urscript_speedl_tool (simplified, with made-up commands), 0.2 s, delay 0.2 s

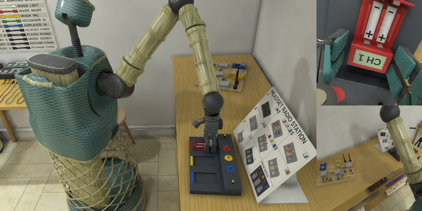R 198 855 911, 0 100 1, 9 -1 100, 68. Base. Camera 901, -3 57 82, 100 5 0

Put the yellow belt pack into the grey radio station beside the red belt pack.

speedl(in_tool([-0.001, 0.003, -0.096, 0.00, 0.00, 0.00]), a=5)
rq_move(101)
set_base([0.000, 0.000, 0.00])
